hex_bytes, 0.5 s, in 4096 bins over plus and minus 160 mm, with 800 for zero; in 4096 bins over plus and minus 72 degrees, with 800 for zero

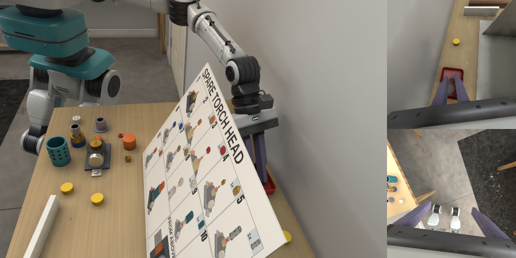R -673 268 692, 0 100 0, -95 0 32, 128. L 188 525 471, 23 86 -45, -89 0 -46, 20. Base. Camera 547, 4 63 78, 100 -6 0

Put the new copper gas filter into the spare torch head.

80080080080080080000089E8006E3800800800D89800800800
